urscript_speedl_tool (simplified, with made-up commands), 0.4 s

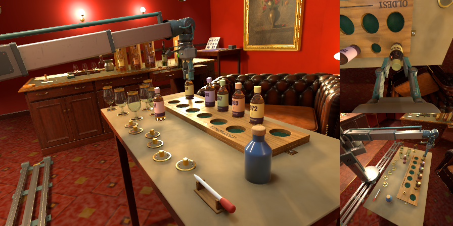R 74 177 1075, 0 100 0, -43 0 90, 34. Base. Camera 309, -3 31 95, 100 9 0

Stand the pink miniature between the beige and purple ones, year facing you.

speedl(in_tool([0.012, -0.002, -0.035, 0.00, 0.00, 0.00]), a=5)
rq_move(147)
set_base([0.000, 0.000, 0.000])
